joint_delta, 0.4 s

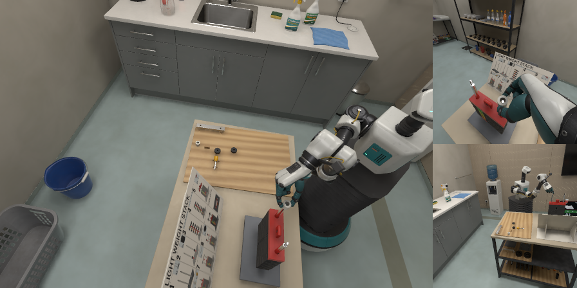R joints 88 -15 77 -11 -107 49, 691 -96 365, 29 45 -85, 84 -55 0, 10, tips 15 30 124, 16 65 125, 6 45 63, -10 42 56, -22 42 51. Torso joints 201. Base. Camera 1082 -50 1048, -42 -43 -80, -78 63 7

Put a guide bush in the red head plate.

R479497515495506496490t501511497i501489497m500500500r500500500l500500500 B500500500
